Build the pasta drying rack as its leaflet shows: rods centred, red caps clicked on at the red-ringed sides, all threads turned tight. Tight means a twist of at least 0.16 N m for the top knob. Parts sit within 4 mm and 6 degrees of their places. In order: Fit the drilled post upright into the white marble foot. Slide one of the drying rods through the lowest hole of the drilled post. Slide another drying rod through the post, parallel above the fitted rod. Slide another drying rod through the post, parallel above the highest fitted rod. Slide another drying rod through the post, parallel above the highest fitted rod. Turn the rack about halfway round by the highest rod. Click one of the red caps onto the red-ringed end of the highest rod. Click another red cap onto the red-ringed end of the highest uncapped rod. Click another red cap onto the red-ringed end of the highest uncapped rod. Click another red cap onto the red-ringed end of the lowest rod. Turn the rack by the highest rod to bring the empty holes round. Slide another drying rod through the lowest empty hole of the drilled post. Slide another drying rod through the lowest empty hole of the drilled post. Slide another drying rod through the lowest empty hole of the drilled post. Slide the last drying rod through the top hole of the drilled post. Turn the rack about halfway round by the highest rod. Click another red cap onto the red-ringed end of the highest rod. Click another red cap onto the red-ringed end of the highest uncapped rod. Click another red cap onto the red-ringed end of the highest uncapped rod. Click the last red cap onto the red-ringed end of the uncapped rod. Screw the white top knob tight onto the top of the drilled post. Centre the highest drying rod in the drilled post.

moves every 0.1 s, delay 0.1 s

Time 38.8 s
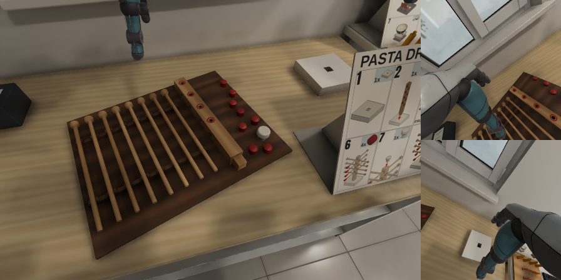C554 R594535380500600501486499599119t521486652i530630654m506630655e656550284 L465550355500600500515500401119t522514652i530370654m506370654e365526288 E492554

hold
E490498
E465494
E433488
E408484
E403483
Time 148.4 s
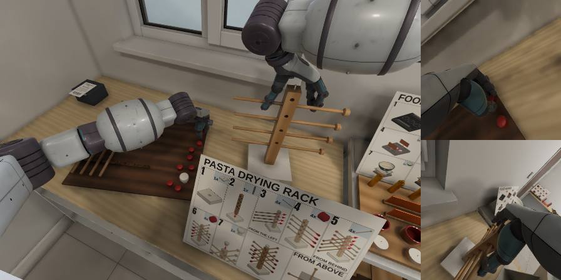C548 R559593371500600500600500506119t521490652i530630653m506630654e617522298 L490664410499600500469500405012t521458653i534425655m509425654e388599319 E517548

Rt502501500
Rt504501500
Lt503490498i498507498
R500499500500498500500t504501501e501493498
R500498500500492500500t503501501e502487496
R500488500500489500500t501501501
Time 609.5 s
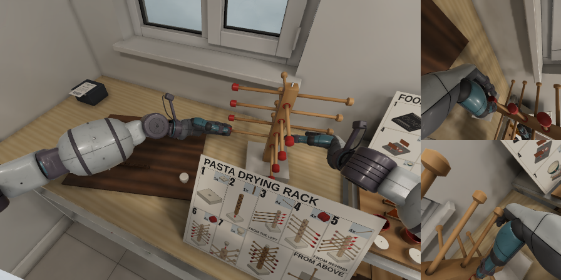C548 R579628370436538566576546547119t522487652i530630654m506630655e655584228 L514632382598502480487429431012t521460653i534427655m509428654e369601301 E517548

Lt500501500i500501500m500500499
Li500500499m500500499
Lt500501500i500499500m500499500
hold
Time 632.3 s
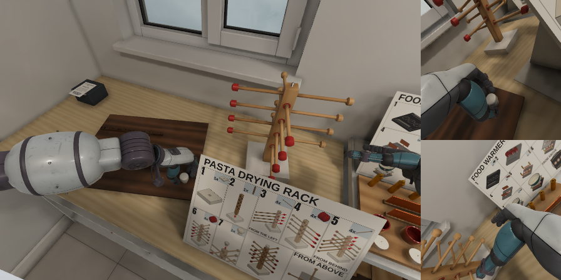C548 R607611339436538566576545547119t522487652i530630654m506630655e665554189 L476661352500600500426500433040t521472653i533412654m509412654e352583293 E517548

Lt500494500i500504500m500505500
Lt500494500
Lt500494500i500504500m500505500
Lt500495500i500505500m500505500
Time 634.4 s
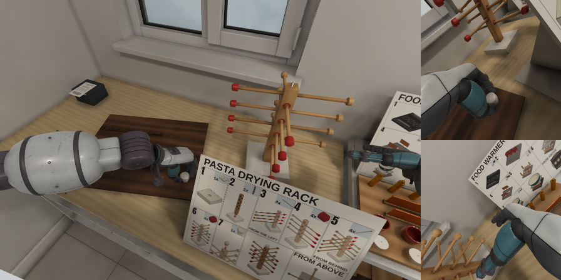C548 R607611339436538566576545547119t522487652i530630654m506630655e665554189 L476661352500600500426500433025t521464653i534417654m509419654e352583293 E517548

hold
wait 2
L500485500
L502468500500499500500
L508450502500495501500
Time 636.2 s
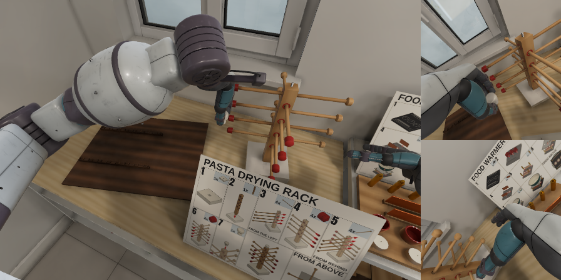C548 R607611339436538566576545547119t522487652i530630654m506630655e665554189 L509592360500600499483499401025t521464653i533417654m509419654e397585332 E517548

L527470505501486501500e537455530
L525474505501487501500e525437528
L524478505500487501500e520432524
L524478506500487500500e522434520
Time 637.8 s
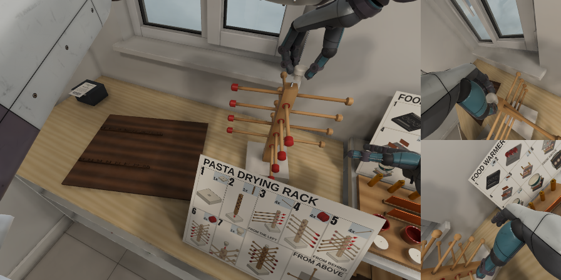C548 R607610339436538566576545547119t522487652i530630654m506630655e665554189 L558566371500600499568500427025t521464653i533417654m509419654e464504346 E517548

hold
hold
hold
hold
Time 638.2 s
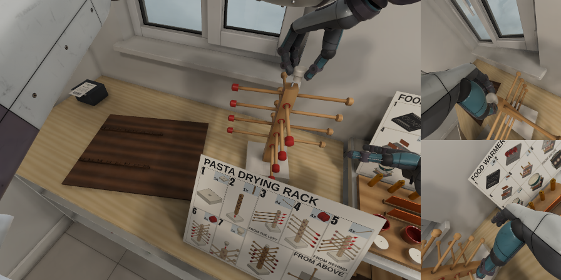C548 R607611339436538566576545547119t522487652i530630654m506630655e665554189 L558566371500600499568499426025t521464653i533417654m509419654e464504346 E517548

hold
hold
hold
hold
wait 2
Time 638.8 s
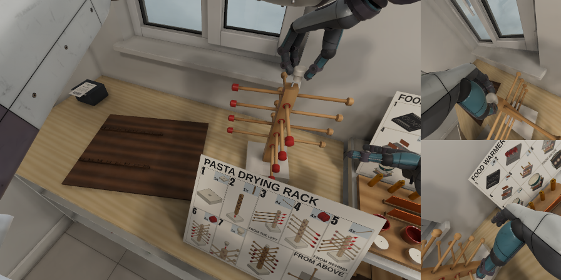C548 R607611339436538566576545547119t522487652i530630654m506630655e665554189 L558566371500600499568499426025t521464653i533417654m509419654e464504346 E517548

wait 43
Lt500491498i500505499m499505498
hold
hold
hold
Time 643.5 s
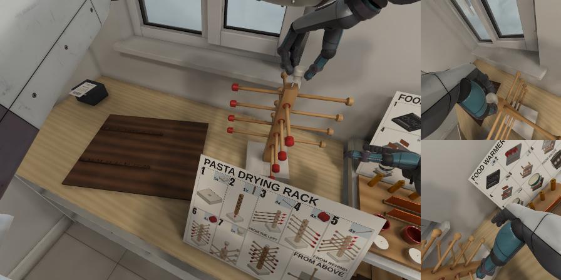C548 R607611339436538566576545547119t522487652i530630654m506630655e665554189 L558566371500600499568499426024t521464653i534418654m508419654e464504346 E517548

hold
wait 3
L497503502501500500500e499496499
L494505503502500500500e496494499
L495504503502500500500e495495499
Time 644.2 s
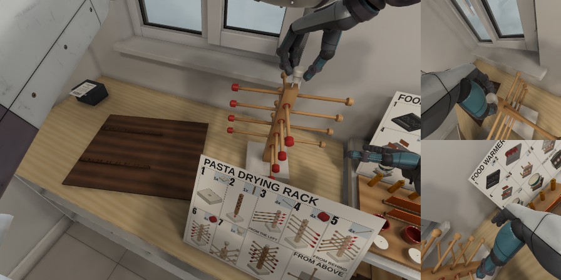C548 R607611339436538566576545547119t522487652i530630654m506630655e665555189 L557567372500600500568500426024t521464653i534418654m508419654e463504346 E517548

Le498499500
hold
hold
hold
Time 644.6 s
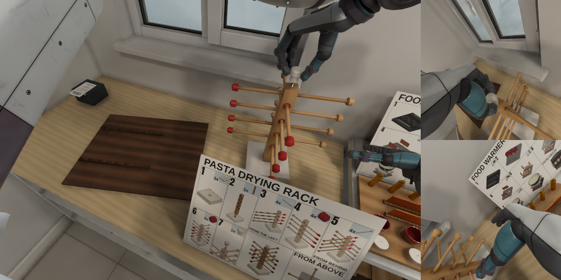C548 R607611339436538566576545547119t522487652i530630654m506630655e665554189 L556568372500600501568501426024t521464653i534418654m508419654e462502346 E517548

hold
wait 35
Lt502491498m500504499
hold
L500502500
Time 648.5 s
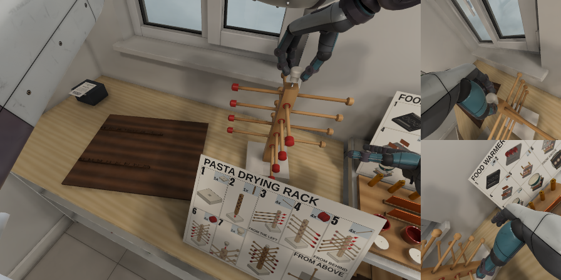C548 R607611339436538566576545547119t522487652i530630654m506630655e665554189 L556567372500600501568501426024t521464653i534418654m508419654e462502346 E517548

L500504500e501496499
L500506500e501494498
L500505500501500500500e502493497
L500506500e501495498
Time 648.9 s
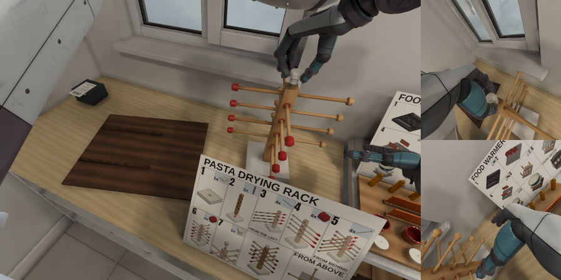C548 R607611339436538566576545547119t522487652i530630654m506630655e665554189 L556569372500600501568501426024t522464653i534418654m508420654e463501345 E517548

L500506500e501495498
Le501495498
hold
hold
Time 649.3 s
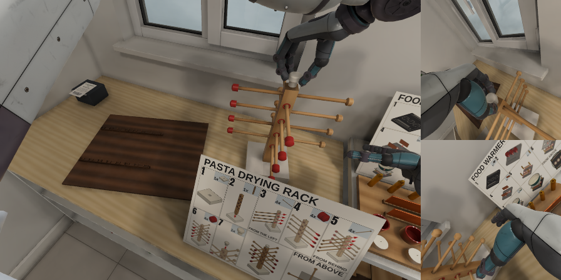C548 R607611339436538566576545547119t522487652i530630654m506630655e665554189 L556571373500600502568502426024t522464653i534418654m508420654e463499345 E517548

hold
hold
hold
hold
hold
hold
hold
Lt500491498i499506499
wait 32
L499501500500524500500
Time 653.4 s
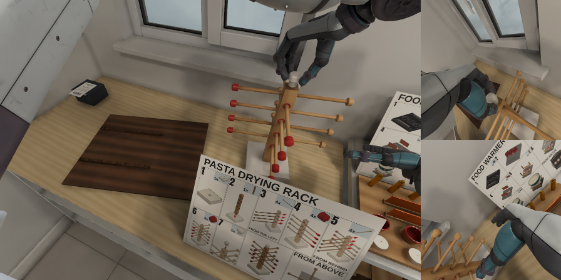C548 R607611339436538566576545547119t522487652i530630654m506630655e665554189 L556571373500600502568502426024t521464653i534418655m508420654e463499345 E517548

L498501501500548500500e452498504
L496501500500562500500e432500504
L496501500499563499500e429508503
L497500501499561499500e432516502
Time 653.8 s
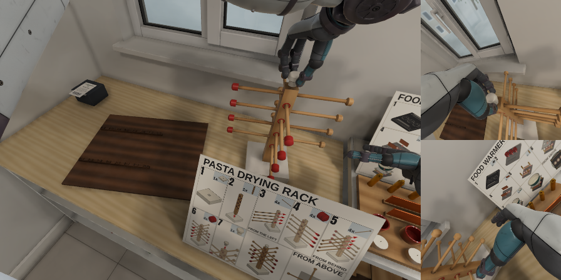C548 R607611339436538566575545547119t522487652i530630654m506630655e665554189 L556571373500600502523502403024t521464653i534418655m508420654e449498346 E517548

L499501502500557499500e439521501
L499501502500551498500t499491498i499506498m501503499e451515498
L499500501499545498500e462512497
L499500501499541499500
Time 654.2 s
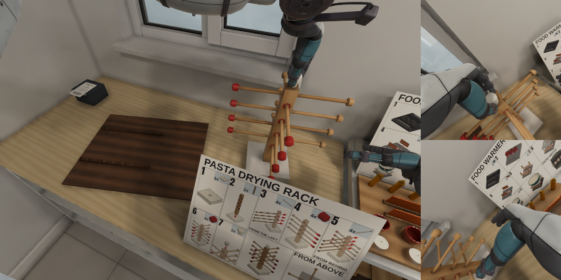C548 R607611339436538566576545547119t522487652i530630654m506630655e665554189 L556571373501600501447501415024t521464653i534418655m509420654e426504346 E517548

L500500502500540499500
L500500502500538499500e486524503
L500500502499537499500
L500500502499537499500
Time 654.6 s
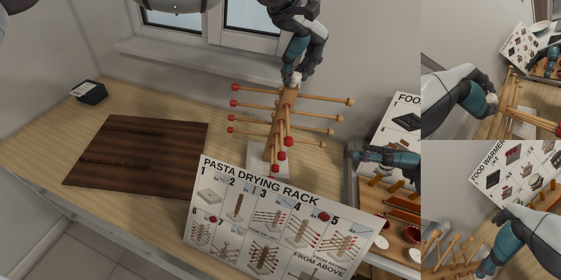C548 R607611339436538566576545547119t522487652i530630654m506630655e665554189 L555571373501600500411501455024t521464653i534418654m509420654e418511346 E517548

L501500502499538499500
L501500502499539499500e518531509
L501500501499540500500t500492498i499505499m500503499
L502500501499544500500t500496499i500502499m500501499
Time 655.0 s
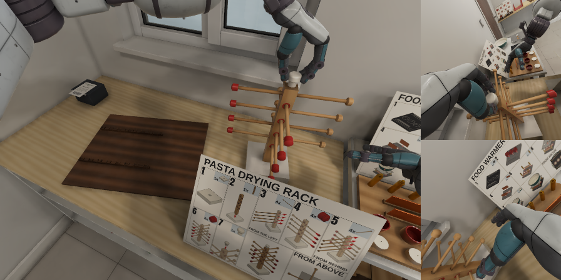C548 R607611339436538566576545547119t522487652i530630654m506630655e666554189 L555571374501600499400501505024t521464653i534418654m509419654e421523349 E517548

L502501500499549500500t500501500i500499500m500499500e547522509
L502500500499537500500
L501500500500501501500t500501500m500499500
L499500500500467501500t500501500i500499500m500499500e469486495
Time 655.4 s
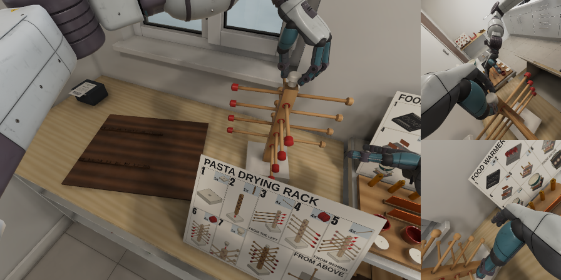C548 R607611339436538566576545547119t522487652i530630654m506630655e665554189 L556571374501600498420502559027t521465653i534417654m509419654e435531352 E517548

L496499498500454500500t500502500i500498500m500498500
L496498497500456499500t500502500i500498500m500498500
L499500498500459499500e471470490
L501500499500461499500
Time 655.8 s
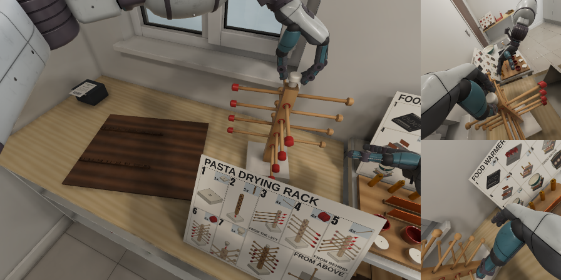C548 R607610339436538566576545547119t522487652i530630654m506630655e666554189 L556571374500600498401501513031t521467653i534415654m509416654e424525350 E517548

L502500499501463499500i500501500
L500500498501464499500i500502500
L499500498501463500500t500501500
L500499498500462500500t501501500e507493500
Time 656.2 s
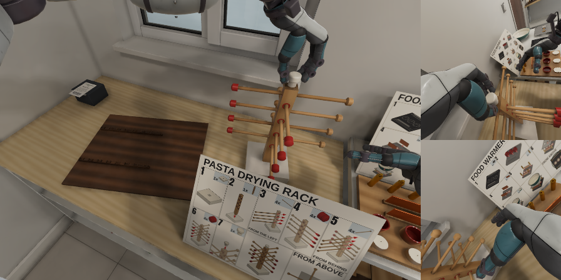C548 R607611339436538566575545547119t522487652i530630654m506630655e665554189 L555572374501600499407501462031t521468653i534415654m509416654e418512346 E517548

L501500498501460500500e515519508
L502501499501458500500m500499500e523537513
L502500500501452500500e535523511
L502499499500447500500t500499500m500501500
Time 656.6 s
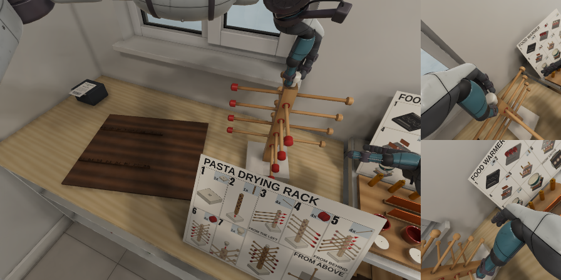C548 R607610339436538566576545547119t522487652i530630654m506630655e665554189 L555571373502600499440501420032t521469653i534416654m509416654e423516348 E517548

L502500498501442501500t500495500i500504500m500504500e560488504
L503500498501439502500
L504500498501437502500t500495500i500499500m500504500e572477496
L503501499500440502500t500499500i499500500m499500500e567472491
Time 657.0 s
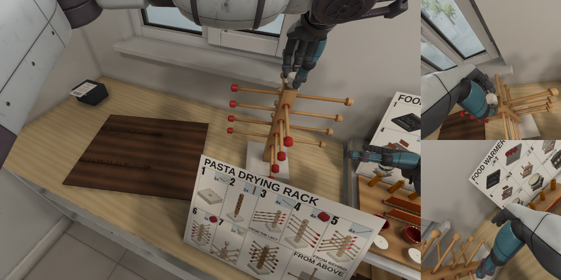C548 R607611340436538566576545547119t522487652i530630654m506630655e666555189 L556572373503600500514500401027t521466653i534418655m509418654e443516351 E517548

L501499500501475502500t501495498i499502499m500502499
L499499500501522502500t502491498i499506499m500504499e482488498
L495500500501554501500t502490497m500505498
R497498500500500500500 L493499501500563500500t501491498i499506499e432504501
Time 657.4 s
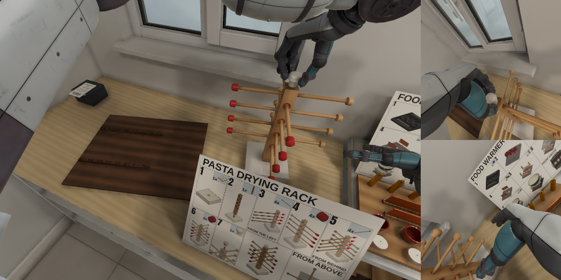C548 R607611339435538566575546547119t522487652i530630654m506630655e664554189 L556572373501600501546501411026t522465653i533418654m509419654e453508348 E517548

L496500501500561500500t500491498e435509499
L499499502500557499500e440516498
L501499501500552499500t499491498
L500500502500547499500e460522498
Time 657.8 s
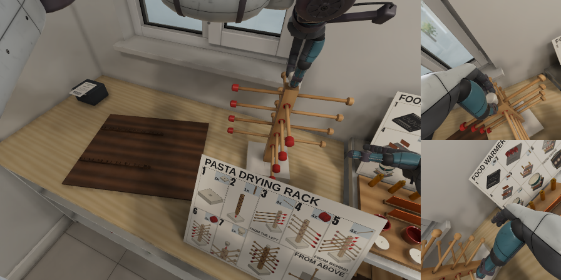C548 R607610339436538566575545547119t522487652i530630654m506630655e666554189 L556571373500600501466501406025t522464653i533418655m509419654e431510348 E517548

L499499501500543498500
L499499502499541498500e478517498
L499499502499540499500
L500499502499539499500
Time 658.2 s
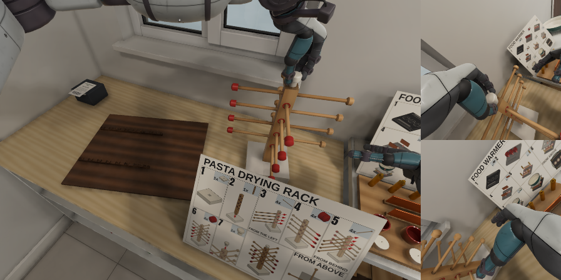C548 R607610339435538566575546547119t522487652i530630654m506630655e666554189 L555571373501600500418501443025t522464653i533418655m509419654e419518348 E517548

L502500501499539499500e505535506
L502499501499540499500e518553509
L502499502499542500500e530565509
L501499502499543500500t499493499i500505499e542566507
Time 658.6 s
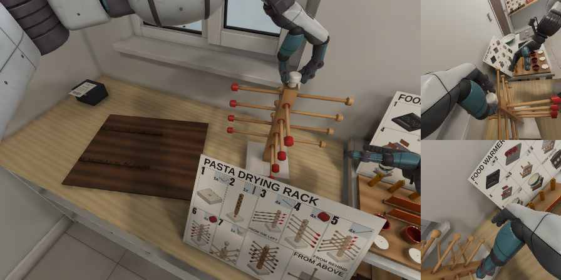C548 R607611339435538566575546547119t522487652i530630654m506630655e665554189 L555571373501600499400501493025t522464653i533418655m509419654e420531350 E517548

L501500501499548500500t500498500i500502500m500501500e553548505
L502500500499552500500t500501500i500499500m500499500
L502499500500540500500
L502500499500520501500i500499500m500499500
